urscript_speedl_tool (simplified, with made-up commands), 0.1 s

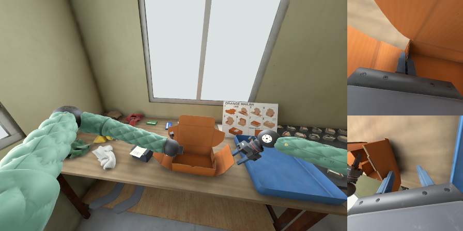R 351 545 469, -56 82 10, 81 57 -15, 60. L 11 582 582, 13 74 66, 98 0 -19, 2. Base. Camera 629, 0 48 88, 100 0 0

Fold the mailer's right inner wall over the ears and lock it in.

right: speedl(in_tool([0.005, -0.043, 0.078, 0.54, 0.00, 0.00]), a=5)
right: rq_move(116)
left: speedl(in_tool([0.000, -0.005, 0.008, 0.00, 0.00, 0.00]), a=5)
left: rq_move(255)
set_base([0.000, 0.000, 0.00])
